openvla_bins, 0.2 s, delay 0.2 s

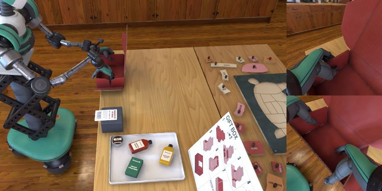R -262 -115 1714, -37 62 69, 87 -2 49, 96, tips 15 -13 122, 21 104 125, 4 107 125, -13 106 122, -28 105 102. L -207 -245 1855, 59 72 38, -26 61 -75, 14, tips 18 -41 119, 20 -74 126, 4 -67 123, -12 -80 122, -27 -82 109. Base. Camera 1892, -1 -75 -66

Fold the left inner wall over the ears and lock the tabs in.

128 128 128 128 128 128 255 128 128 128 128 128 128 128 128 128 128 129 127 128 128 128 128 129 130 134 120 128 0 128 125 127 128 129 128 128 131 127 128 131 128 128 130 128 128 128 128
